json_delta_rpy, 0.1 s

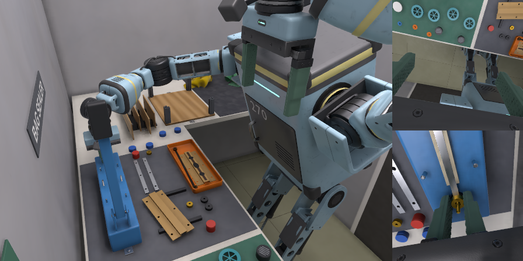R 594 -242 915, 0 -14 -99, 100 1 0, 17. L 334 289 1344, 0 0 -100, 0 -100 0, 110. Base. Camera 592 634 1529, -31 -79 -53, -93 37 -1

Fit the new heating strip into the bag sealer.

{"right": {"position": {"x": 0.0, "y": 0.0, "z": 1.0}, "grip": 0.24}}
